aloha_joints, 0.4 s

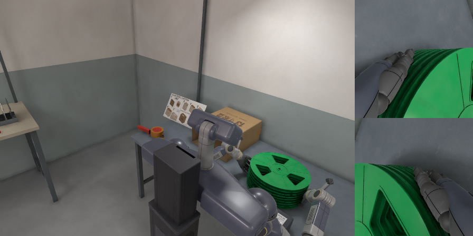R joints 51 51 -57 80 71 -66 93, 622 -190 100, 30 92 -24, 52 -37 -77, 31, tips 55 104 74, 26 143 97, 4 156 97, -18 147 95, -40 123 84. L joints 24 42 -41 83 47 -69 107, 622 39 99, 28 -93 -23, -52 -35 78, 30, tips 55 -104 74, 27 -144 97, 4 -153 102, -18 -144 99, -40 -123 85. Torso joints 401. Base. Camera -489 -407 996, 60 65 -46, 74 -67 2
[0.416, 0.728, -0.710, 1.454, 0.828, -1.198, 1.870, 0.31, 0.055, -0.104, 0.074, 0.027, -0.144, 0.097, 0.004, -0.153, 0.102, -0.018, -0.144, 0.099, -0.040, -0.123, 0.085, 0.885, 0.895, -0.998, 1.388, 1.236, -1.157, 1.630, 0.32, 0.055, 0.104, 0.074, 0.026, 0.143, 0.097, 0.004, 0.156, 0.097, -0.018, 0.147, 0.095, -0.040, 0.123, 0.084, 0.401, 0.000, 0.000, 0.000]

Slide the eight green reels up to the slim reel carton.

[0.592, 0.649, -0.716, 1.590, 0.923, -1.336, 1.802, 0.30, 0.055, -0.104, 0.074, 0.027, -0.144, 0.096, 0.004, -0.150, 0.106, -0.022, -0.143, 0.096, -0.040, -0.123, 0.085, 0.892, 0.828, -1.072, 1.582, 1.164, -1.190, 1.833, 0.28, 0.055, 0.104, 0.074, 0.026, 0.142, 0.098, 0.002, 0.148, 0.108, -0.020, 0.136, 0.107, -0.039, 0.121, 0.087, 0.401, 0.000, 0.000, -0.001]
